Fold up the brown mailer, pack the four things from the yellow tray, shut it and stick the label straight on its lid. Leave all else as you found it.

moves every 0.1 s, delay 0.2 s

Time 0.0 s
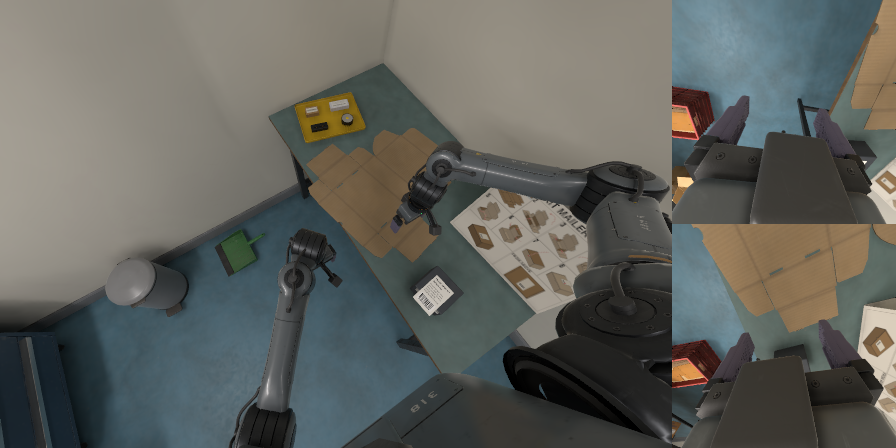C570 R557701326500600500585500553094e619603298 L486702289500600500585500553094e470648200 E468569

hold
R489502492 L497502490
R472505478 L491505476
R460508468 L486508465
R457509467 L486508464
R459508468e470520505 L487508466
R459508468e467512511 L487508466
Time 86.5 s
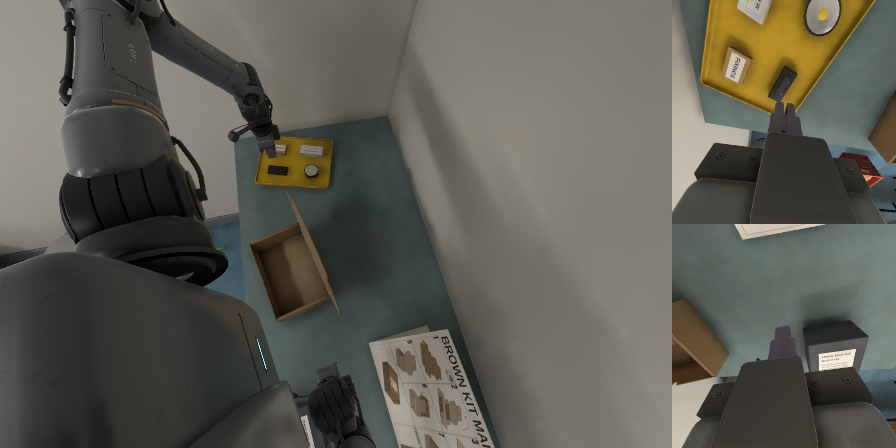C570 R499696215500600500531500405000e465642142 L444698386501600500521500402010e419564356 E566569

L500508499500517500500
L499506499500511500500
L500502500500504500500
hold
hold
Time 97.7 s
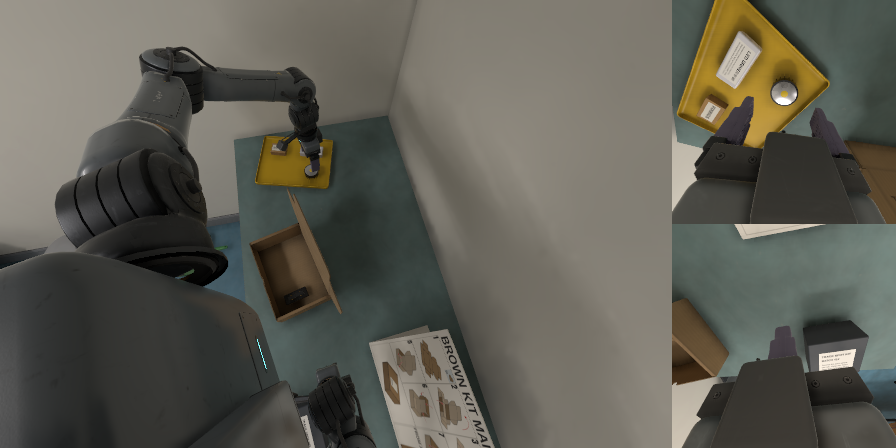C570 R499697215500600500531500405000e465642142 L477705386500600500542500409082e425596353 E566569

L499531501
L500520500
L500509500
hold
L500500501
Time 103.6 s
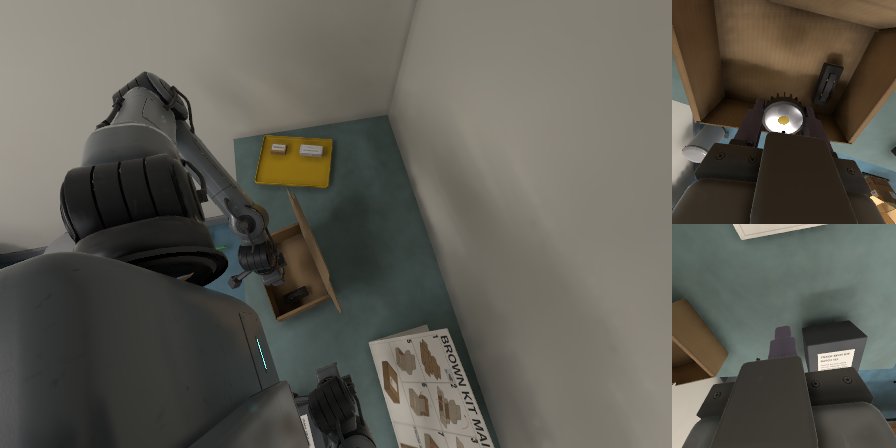C570 R499697215500600500531500405000e465642142 L455708285499600500542500409053e412603344 E566569

L501522500
L500511501
hold
hold
hold
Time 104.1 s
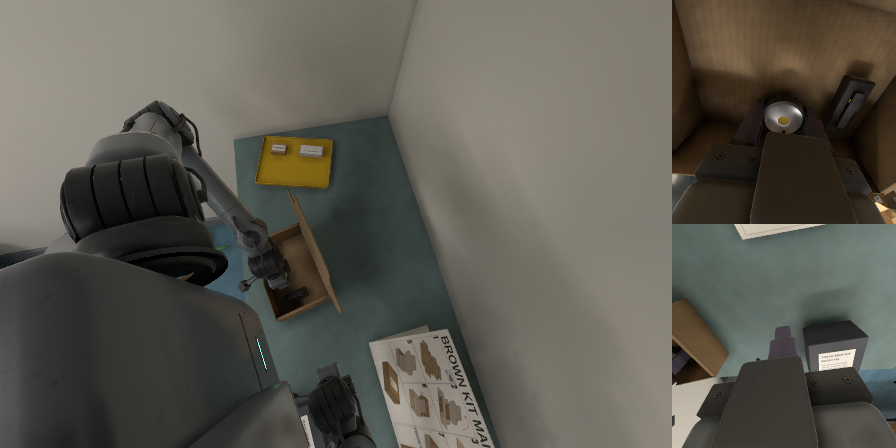C570 R499697215500600500531500405000e465642142 L455725285500600500542500409053e411612339 E566569

hold
L500500500500500500514
hold
hold
hold
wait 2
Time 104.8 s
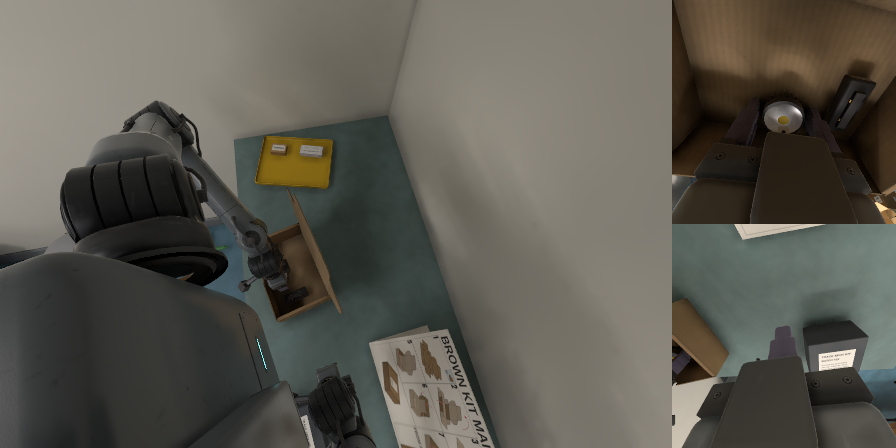C570 R499697215500600500531500405000e465642142 L455725285500600500542500409067e411612339 E566569

L500491500
L500470500
L500452500
L500446501
L497453509
L488470531
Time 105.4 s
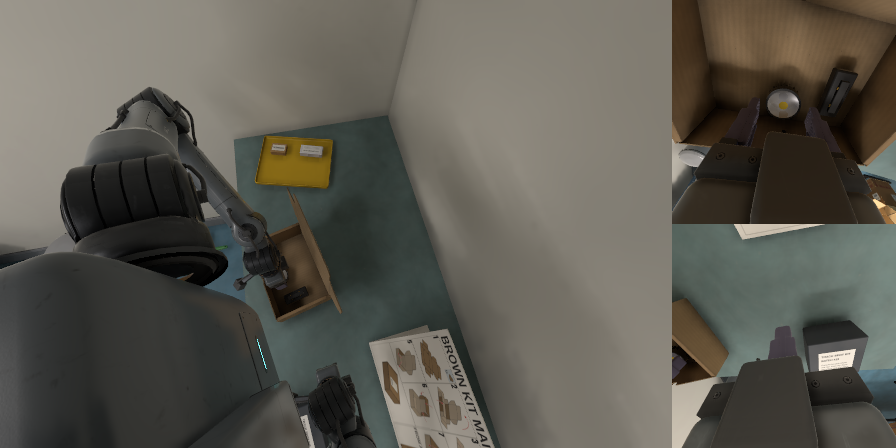C570 R499697215500600500531500405000e465642142 L455713285500600500542500409067e411605343 E566569

L482486550500501500503
L483495559500504500500
L486500560500507500500
L490502560500508500500
L492502561500507500500
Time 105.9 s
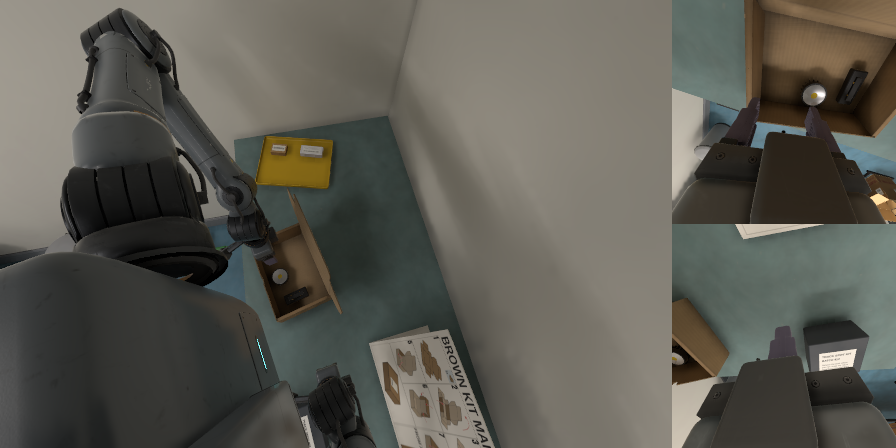C570 R499697215500600500531500405000e465642142 L448698304500600500539500408067e415577354 E566569

L495501562500507500500
L498501562500508500500
L501502562500508500500
L504502561500507500500
L508501561500507500500
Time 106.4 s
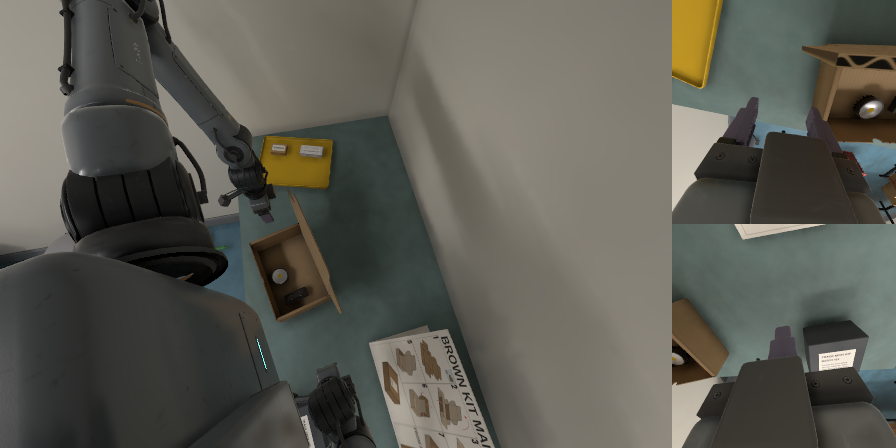C570 R499697215500600500531500405000e465642142 L445699339500600500525500403070e420559356 E566569

L511501560501508500500
L515501559501508500500
L519501558500507500500
L523500558500507500500
L527500556501508500500
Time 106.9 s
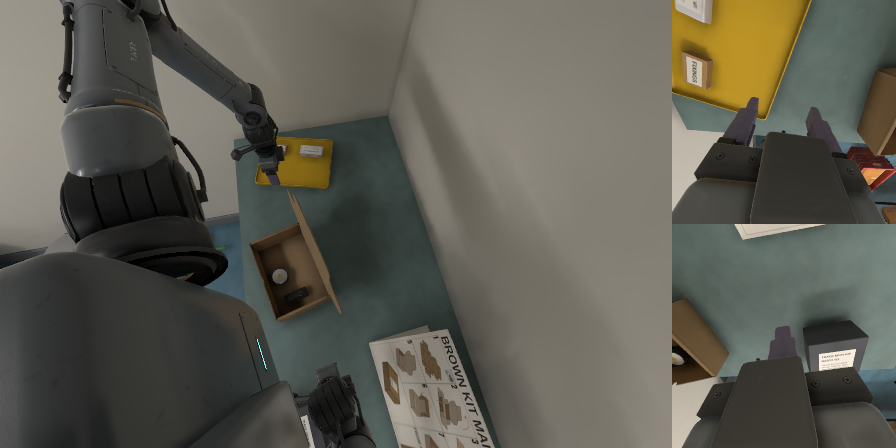C570 R499697215500600500531500405000e465642142 L449700373500600500511500401070e419563356 E566569

L531500552502507500500
L534502545501507501500
L536505535500507501500
L537508527500506500500
L528506519501504501500
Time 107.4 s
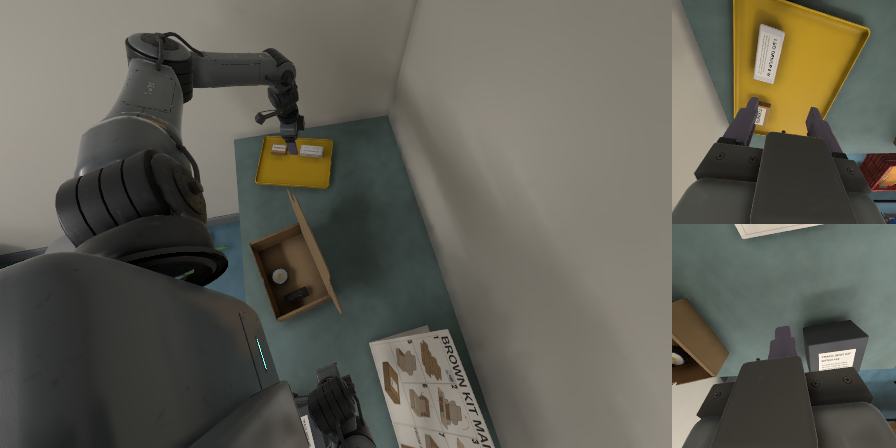C570 R499697215500600500531500405000e465642142 L465700402500600500497500400070e424592354 E566569

L513502509
L501500504501501501500
hold
hold
L500519499
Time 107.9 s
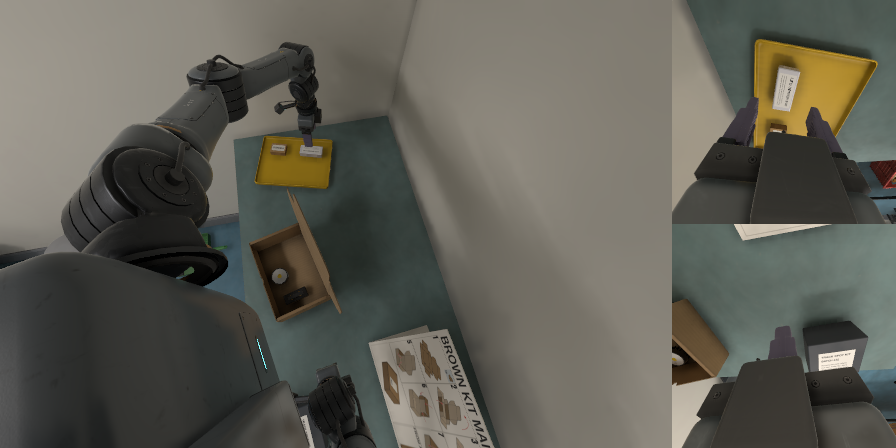C570 R499697215500600500532500405000e465642142 L476702410500600499490499400070e443601354 E566569

L498535498
L499530497
L500516500
L500510502
L500512499
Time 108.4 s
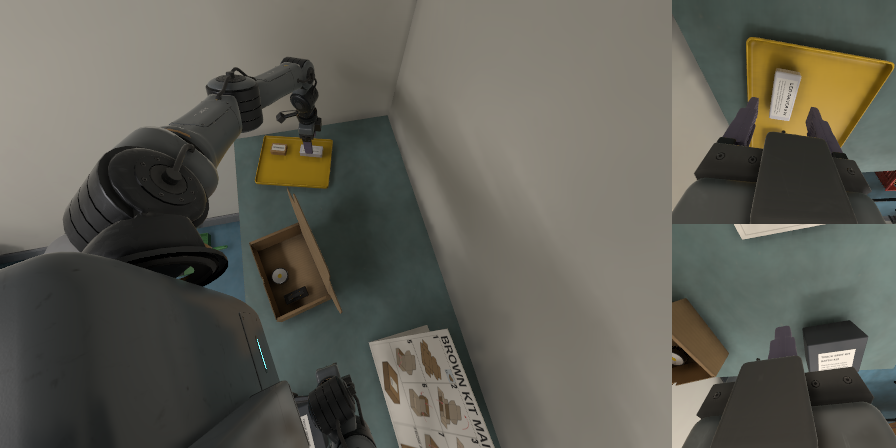C570 R499697215500600500531500405000e465642142 L476713409500600499490499401070e451606352 E566569

L500514496500499500500
L500511500
Re501500499 L500508504501500500500e522503494
L499509504
L501515502
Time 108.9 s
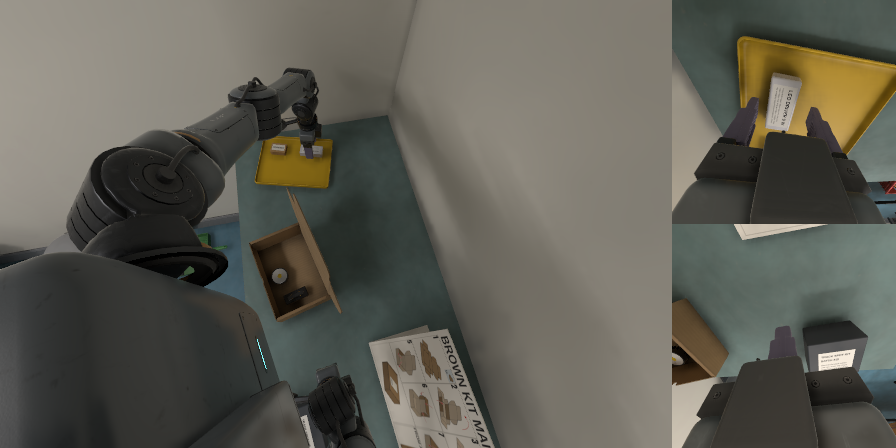C570 R499696215500600500531500405000e464642142 L476718409500600499491499400070e459609350 E566569

L499519499e509511492
L496511499e502506496
Le499502499
hold
L499501500500500500497
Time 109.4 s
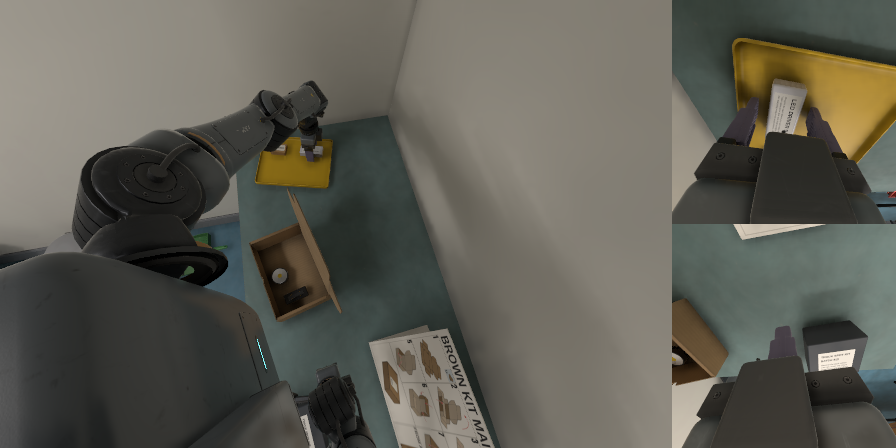C570 R499697215500600500531500405000e466642142 L476724410500600500491500400070e465612346 E566569

hold
hold
hold
hold
hold
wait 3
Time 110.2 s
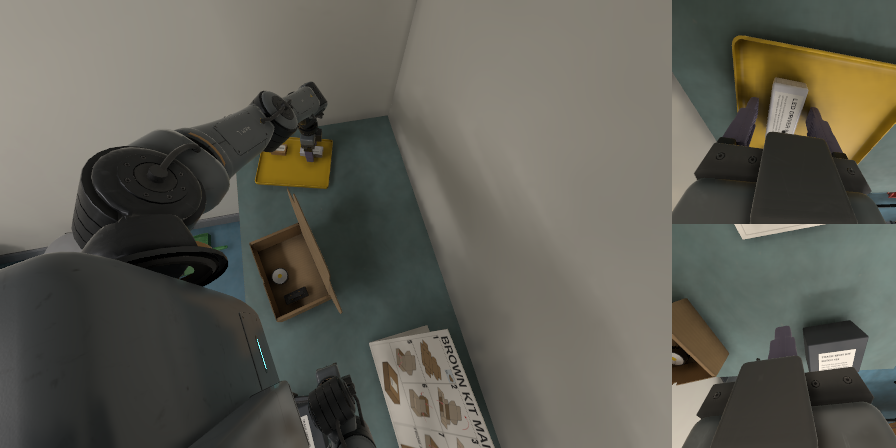C570 R499697215500600500531500405000e466642141 L476725410500600500491500400070e465613346 E566569

L500500500500500500497
hold
L500500500500500500497
hold
L500500500500500500497
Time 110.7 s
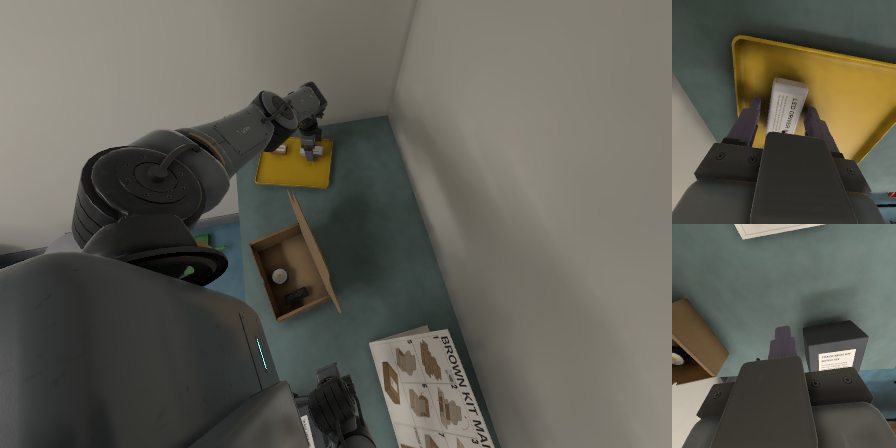C570 R499697215500600500531500405000e466642141 L475725410500600500491500400064e465613346 E566569

hold
L500500500500500500497
hold
L500500500500500500497
hold
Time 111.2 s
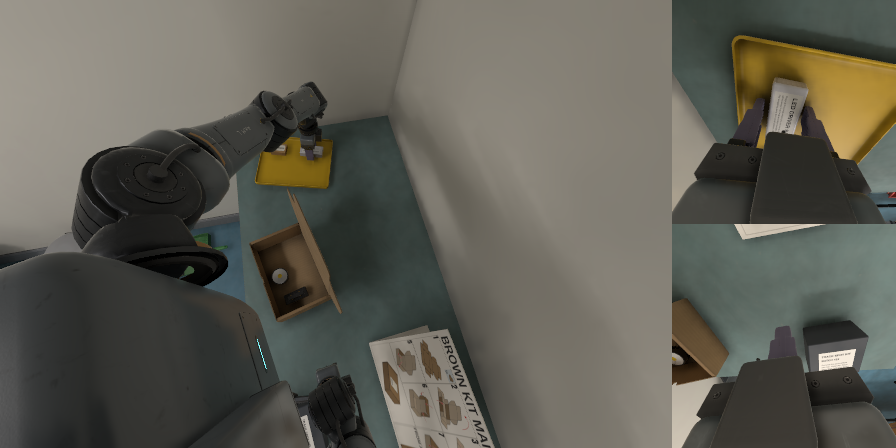C570 R499697215500600500531500405000e466642141 L475725410500600500491500400055e465613346 E566569

L500500500500500500497
hold
L500500500500500500497
hold
L500500500500500500497
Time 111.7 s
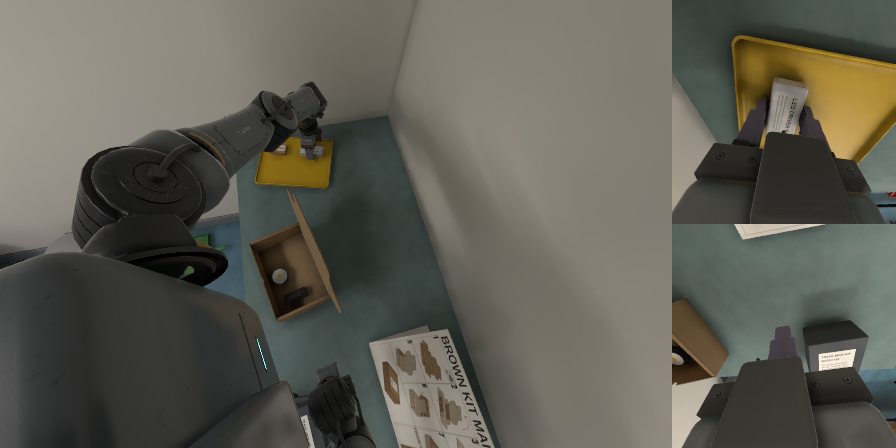C570 R499697215500600500531500405000e466642141 L475725410500600500491500400049e465613346 E566569

hold
L500500500500500500497
hold
L500500500500500500497
hold
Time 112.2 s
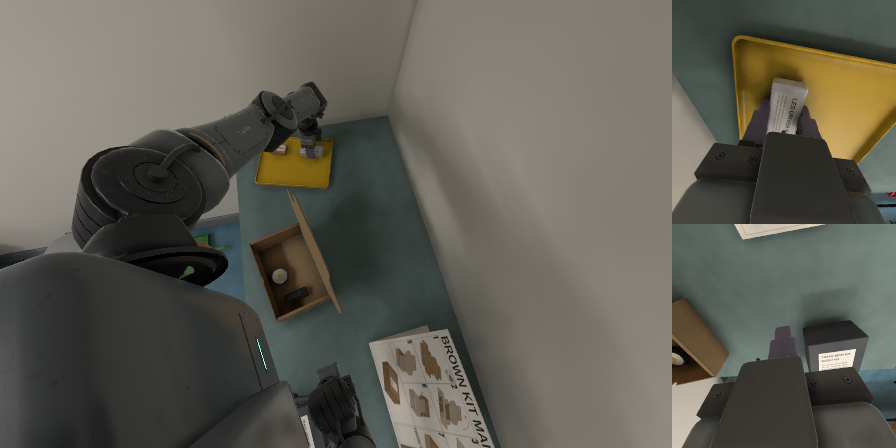C570 R499697215500600500531500405000e466642141 L475725410500600500491500400040e465613346 E566569

hold
L500500500500500500497
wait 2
L499489499e480482515
L498477498499500500500e462465526
L493470496500498500500e448463525
L488472487500496500500e444469516
L486473483500496500500e450473508
L482475478500495500500e453472504
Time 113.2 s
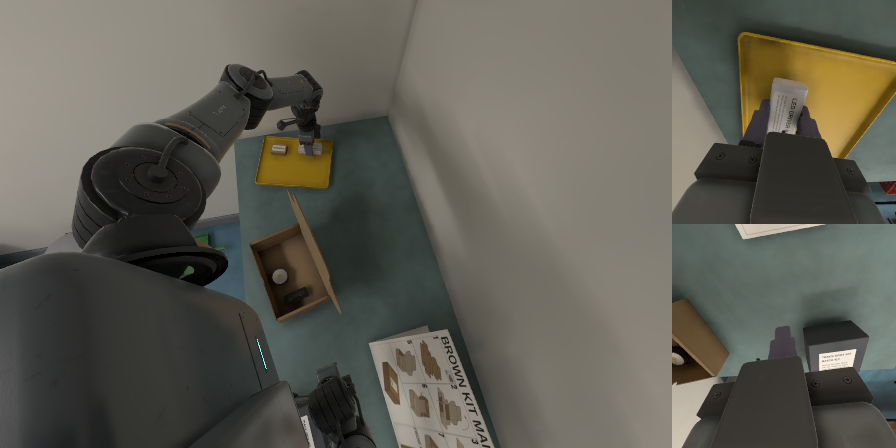C570 R499697215500600500532500405000e466643141 L474717408500600500492500400039e450601354 E566569

L476478468500493500500
L469481457499493500500
L467485449499492499500
L469487444499491499500
L471489442499492500500
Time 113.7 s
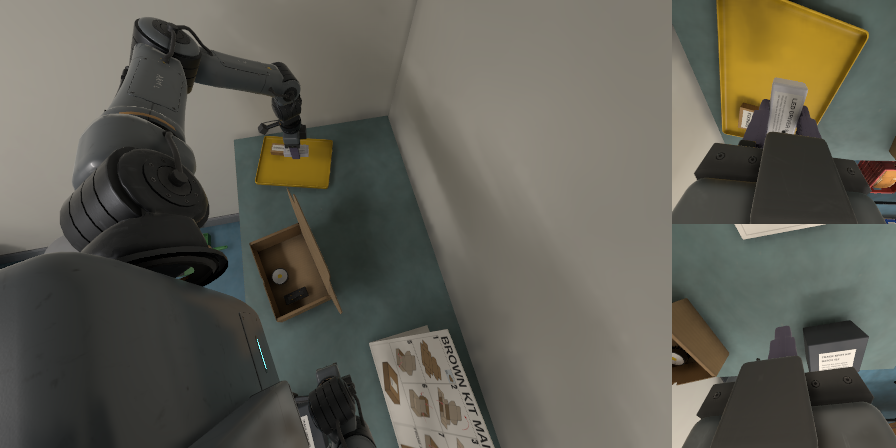C570 R499697215500600500531500405000e466642142 L462704393499600501503501400039e423582356 E566569

L473491441499492500500
L476492439499491499500
L480493438499491499500
L485493437499492500500
L492494437499492500500
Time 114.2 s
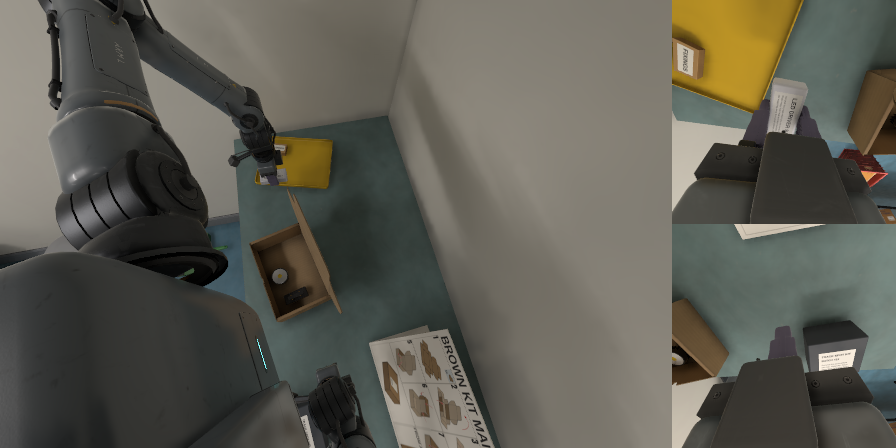C570 R499697215500600500531500405000e466642142 L447698361500600501520501402039e414561354 E566569

L499496437499492500500
L507498437499492500500
L518500440500492500500
L529505445500493500500
L539514457499496500500
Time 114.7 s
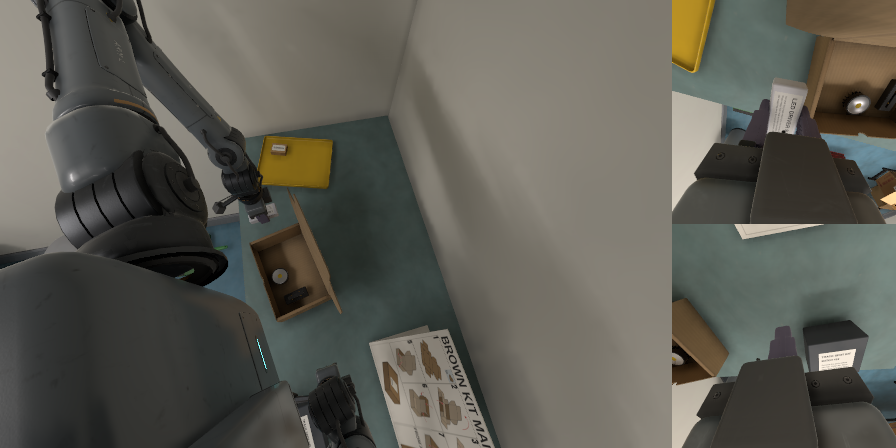C570 R499697215500600500531500405000e466642142 L444695326500600500535500406039e413560353 E566569

L540523470499498500500
L524534486
L507542496
L498545500e508530493
L499542501e509527493
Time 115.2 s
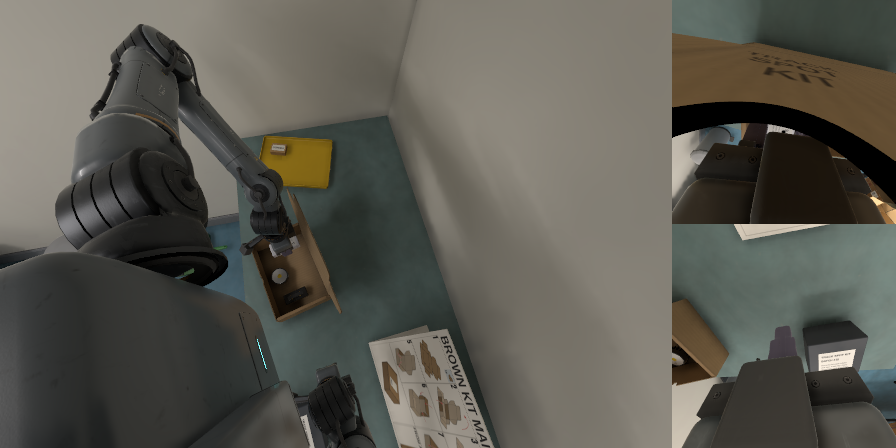C570 R499697215500600500531500405000e466643142 L461705306500600500542500409039e420589354 E566569

L501530501
L499517500
L498507500
hold
hold
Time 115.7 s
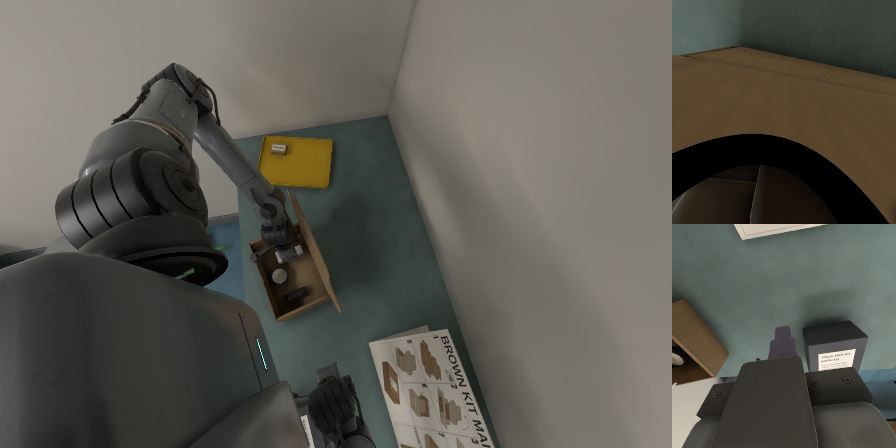C570 R499696215500600500531500405000e465642142 L461724305500600499542500409039e424601350 E566569

hold
hold
L500500501501500500514
hold
L500500500500500500500
hold
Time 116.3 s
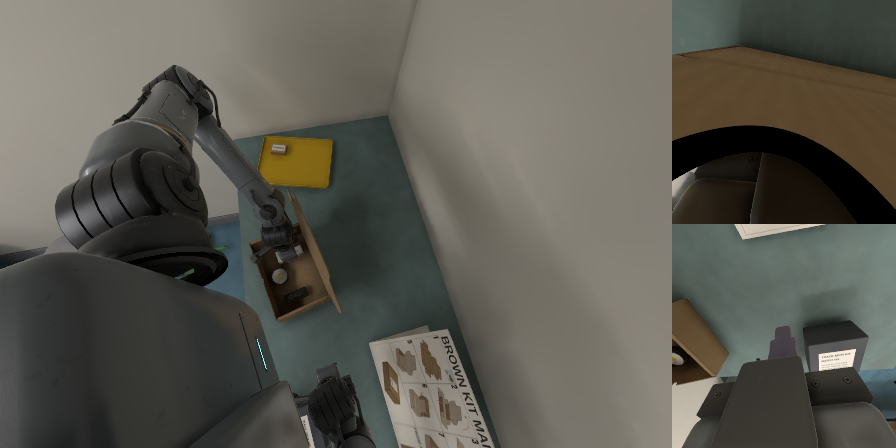C570 R499696215500600500531500405000e465642142 L461725306500600500542500409039e424602350 E566569

hold
hold
L500499500
L500483500
L500461500
L500449501
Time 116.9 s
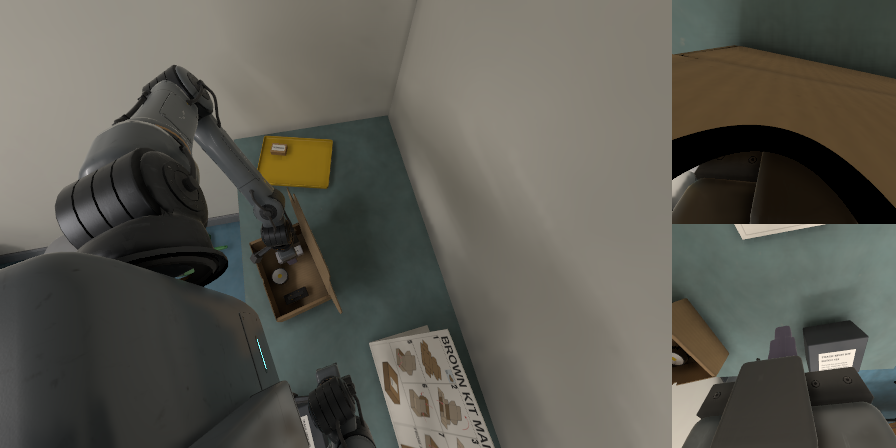C570 R499696215500600500531500405000e465642142 L461724306500600500542500409053e424602350 E566569

L500447501
L489459514
L475478534500501500515
L468492549500505500500
L471499556500508500500
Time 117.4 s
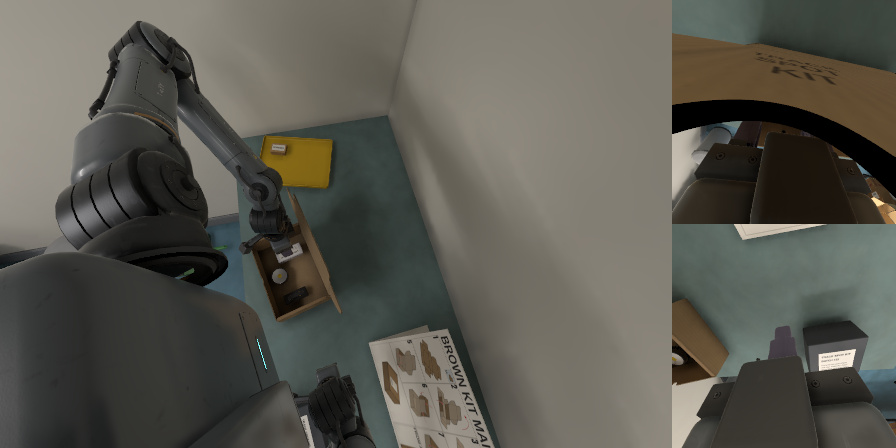C570 R499696215500600500531500405000e465642142 L459701308500600500542500409053e419582354 E566569

L476502559500509500500
L479502560500509500500
L483502561500510500500
L487502563500510500500
L490501563500509500500
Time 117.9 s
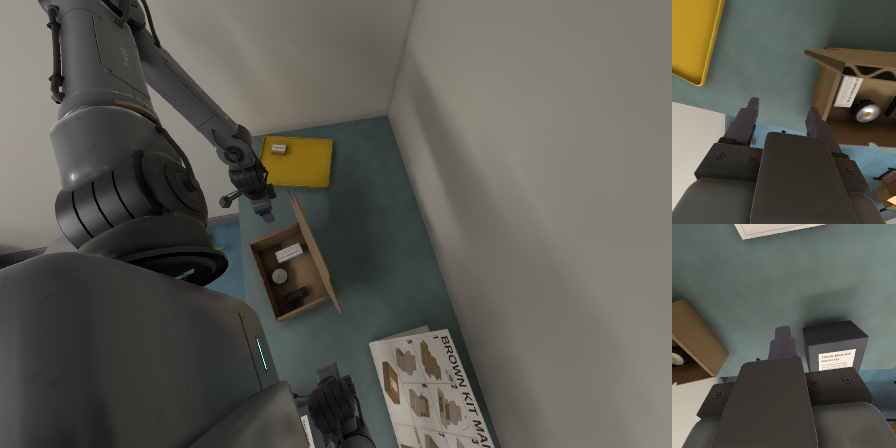C570 R499696215500600500531500405000e465642142 L444699338500600500529500404068e413561354 E566569

L492500563500509500500
L496500563500510500500
L499501563501510500500
L502501563501509500500
L505500563500509501500
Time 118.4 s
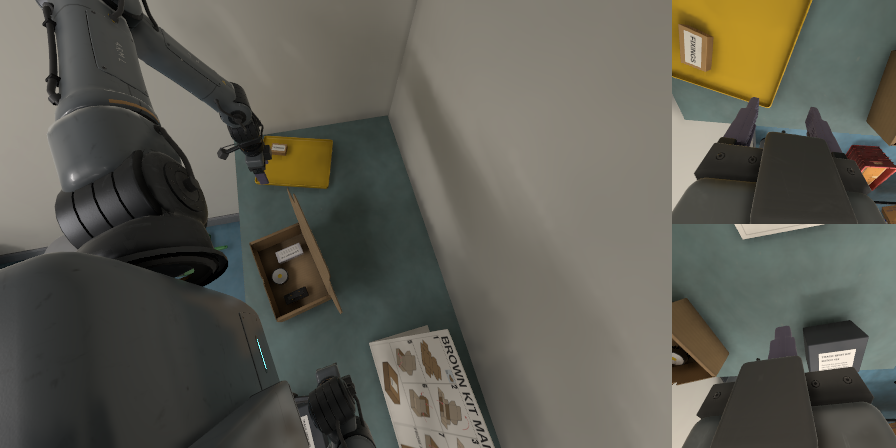C570 R499696215500600500531500405000e465642142 L439700374500600499511499401068e414561354 E566569

L507502559501509501500
L509506551501508500500
L509507541501506500500
L506505523
L502502508501501501500
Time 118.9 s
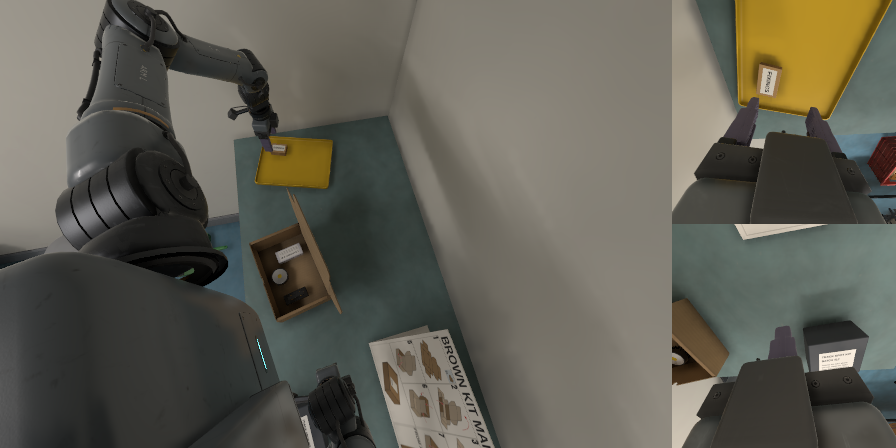C570 R499696215500600500531500405000e465642141 L441701406500600500493500400068e420580355 E566569

hold
hold
L499500500500500500500
hold
L500511500
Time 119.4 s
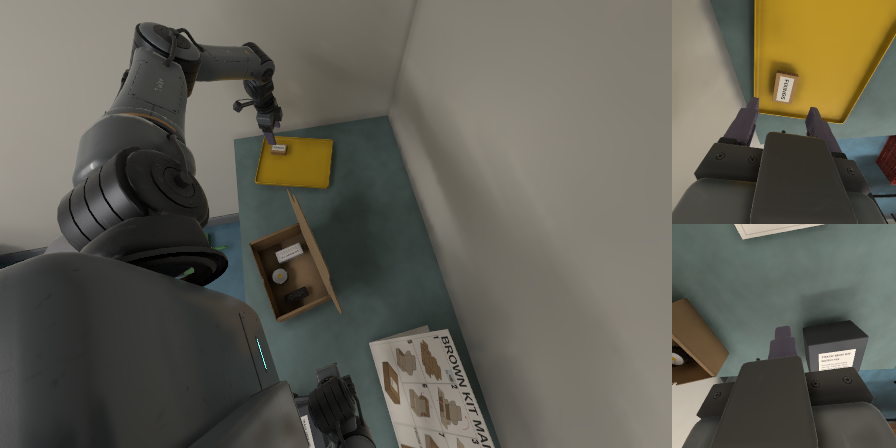C570 R499696215500600500531500405000e465642142 L443702412500600500490500400068e425586356 E566569

L500529500e517523498
L501541498
L502542499
L500535500
L500525500
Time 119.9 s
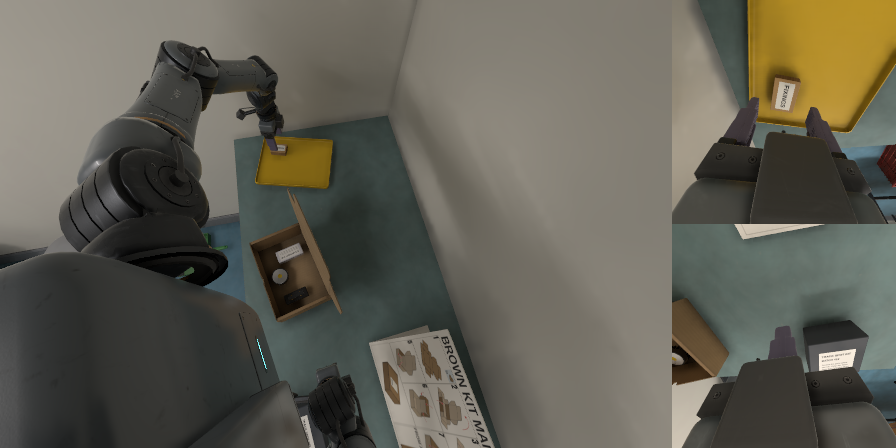C570 R499697215500600500531500405000e466642142 L443713412500600500490500400068e431596355 E566569

L500513501
hold
L499500502
L499500501500500500497
hold
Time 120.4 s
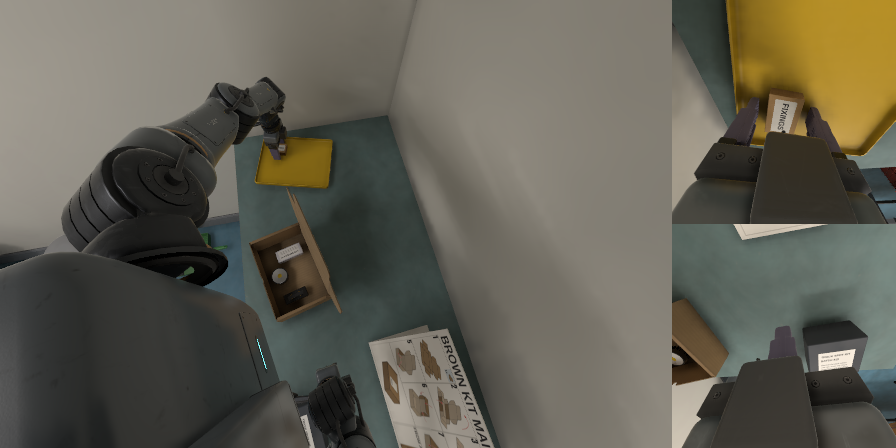C570 R499697215500600500531500405000e466642142 L443725412500600500490500400068e445610349 E566569

hold
hold
L500500500500500500497
L500500500500500500497
hold
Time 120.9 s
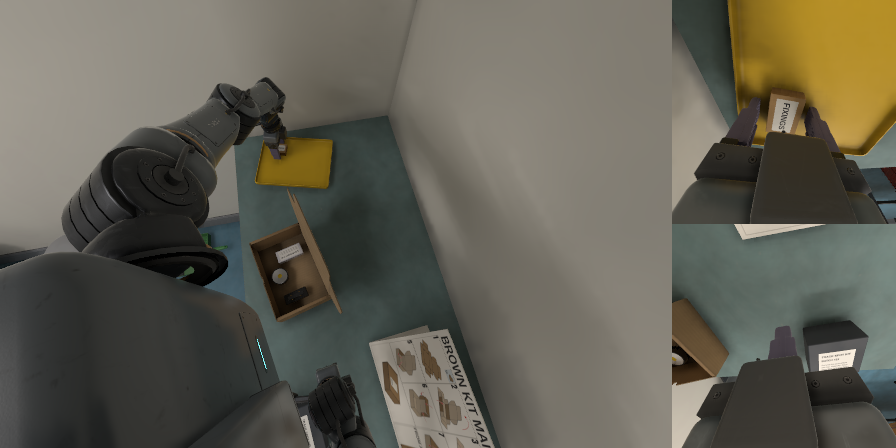C570 R499697215500600500531500405000e466642141 L443725412500600500490500400065e445611349 E566569

L500500500500500500497
hold
L500500500500500500497
hold
L500500500500500500497
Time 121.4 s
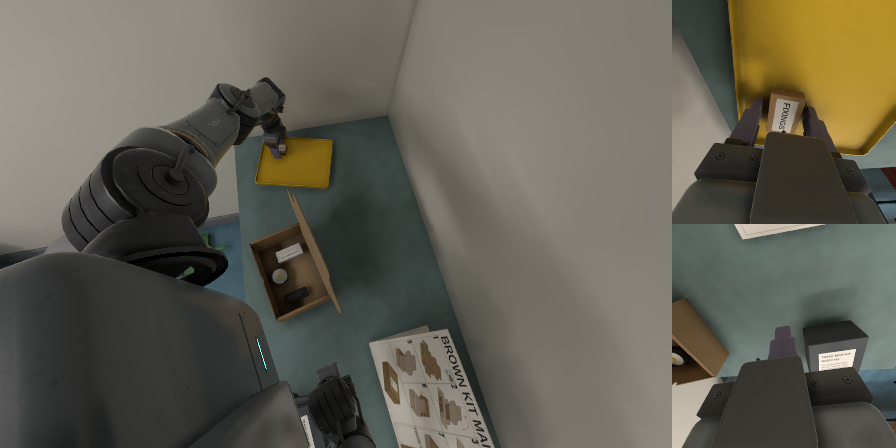C570 R499697215500600500531500405000e466642141 L443725412500600500490500401059e446611349 E566569

hold
L500500500500500500497
hold
L500500500500500500497
hold
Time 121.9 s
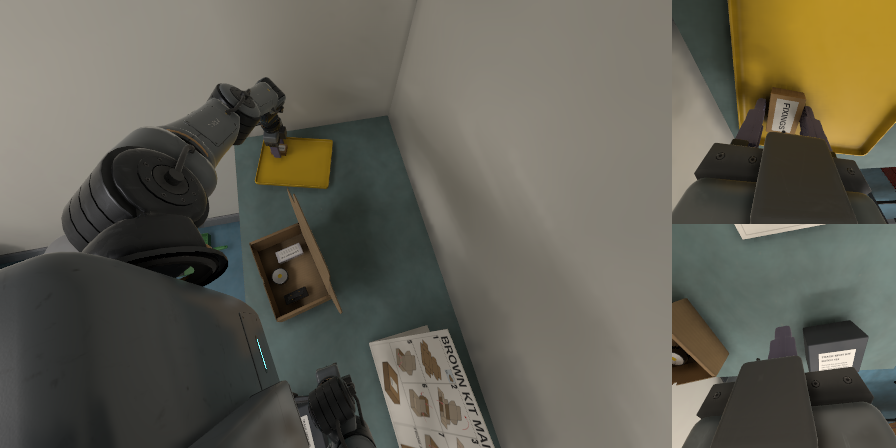C570 R499697215500600500531500405000e466642141 L443725412500600500490500401050e446611349 E566569

L500500500500500500497
hold
L500500500500500500497
hold
L500500500500500500497
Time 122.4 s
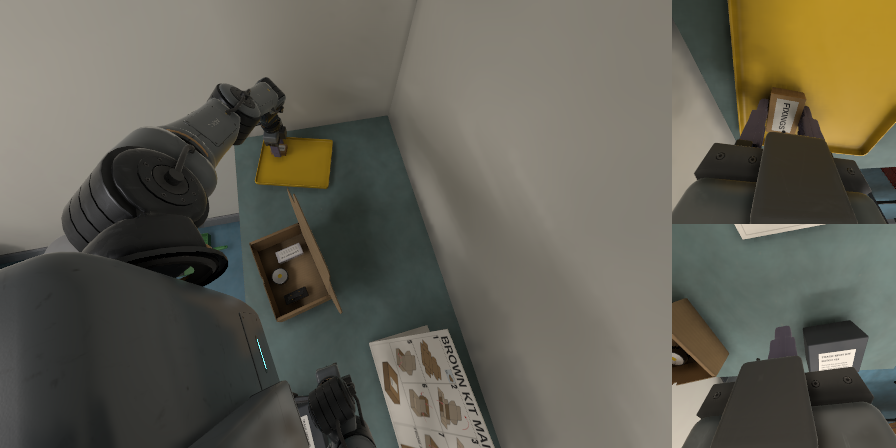C570 R499697215500600500531500405000e466642141 L443725412500600500490500401044e446611349 E566569

hold
L500500500500500500497
hold
L500500500500500500497
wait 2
L499489499
L499477498500499500500
L497468496500498500500
L498466489500497500500e454459508
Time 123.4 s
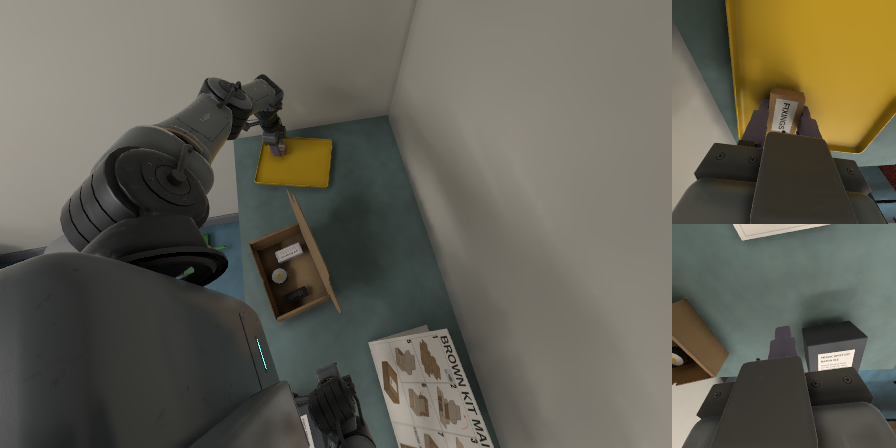C570 R499697215500600500531500405000e465642142 L443722411500600500491500400041e442608351 E566569

L499467485500496500500
L498468480500496500500
L498469469500495499500
L497471458499494499500
L498474447499493500500
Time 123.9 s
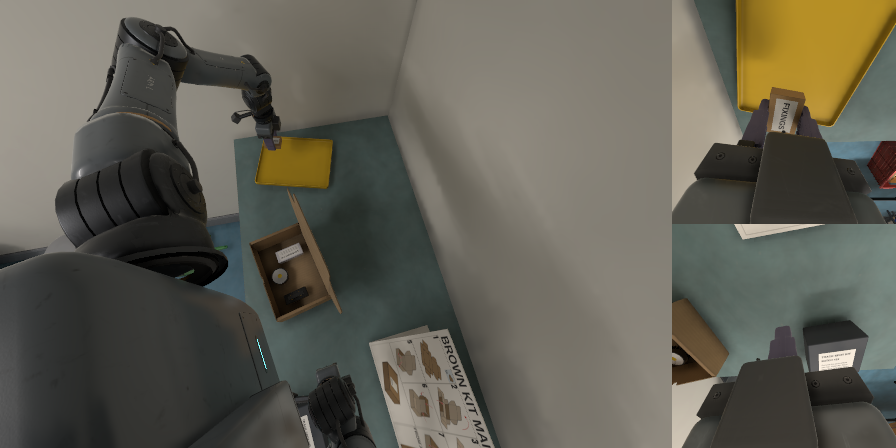C570 R499697215500600500531500405000e465642142 L441704403499600501497501400041e420584355 E566569

L500476440499493500500
L501478437499492499500
L503482436499492499500
L506486436499492500500
L509489436499493500500
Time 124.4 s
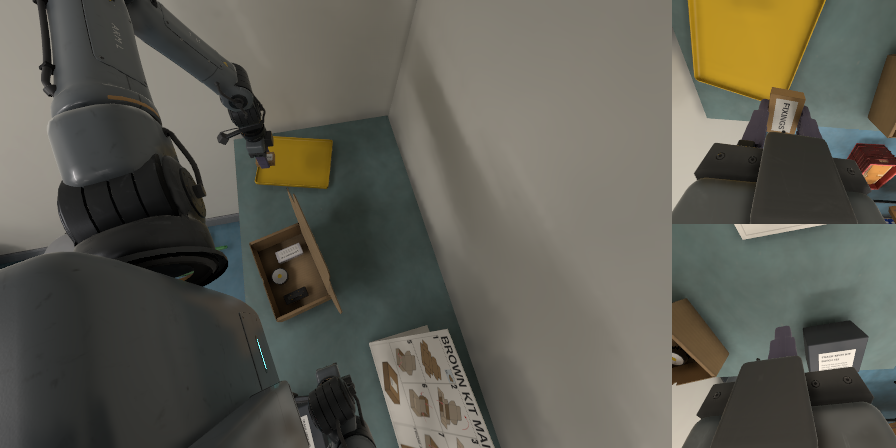C570 R499697215500600500532500405000e466642142 L441690373500600501511501401041e418552354 E566569

L512492436499493500500
L513494436499492500500
L516498436499492499500
L518502437499493500500
L521505439499493500500
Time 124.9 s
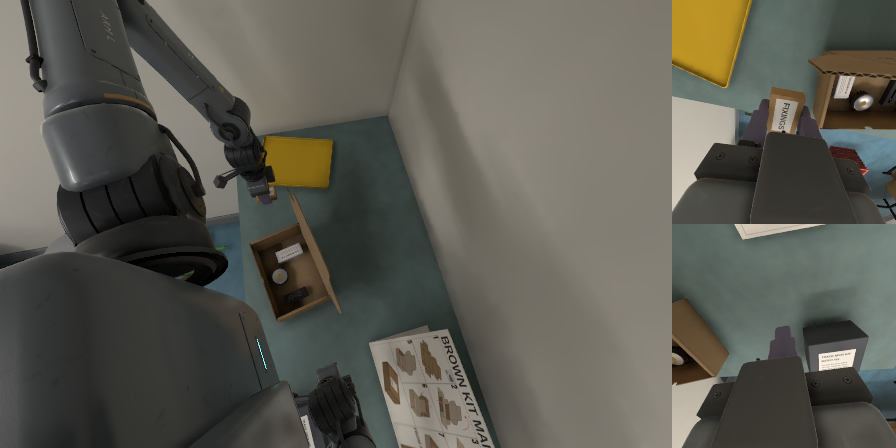C570 R499697215500600500531500405000e466642142 L447685337500600500526501403041e418546353 E566569

L524509440500492500500
L526514442500492500500
L529519445500493500500
L530527452500496500500
L529536460
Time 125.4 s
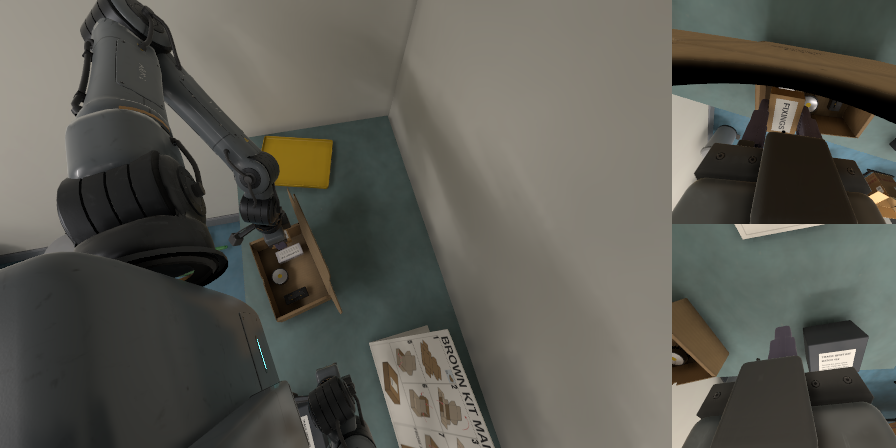C570 R499697215500600500531500405000e466642142 L460690304500600500540500408041e417575355 E566569

L518542475
L506544491
L498545500e499514491
L498544501e501512492
L500534501
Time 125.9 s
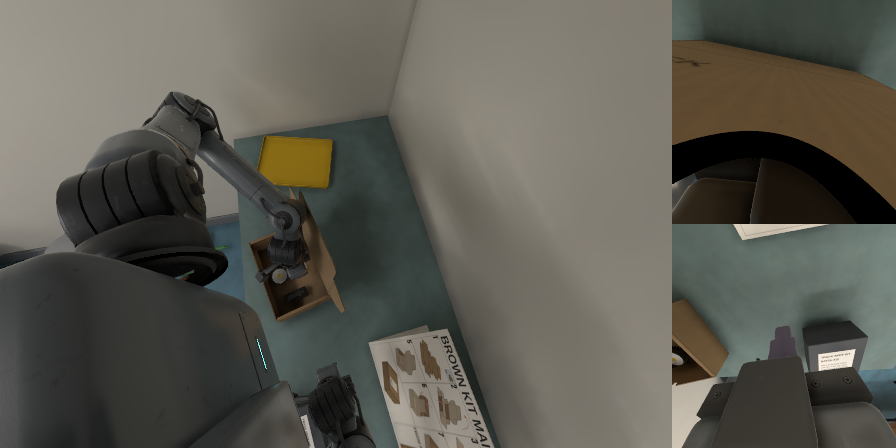C570 R499697215500600500532500405000e466642142 L470711290500600500542500409041e422611344 E566569

L500521500
L499510501
hold
hold
hold
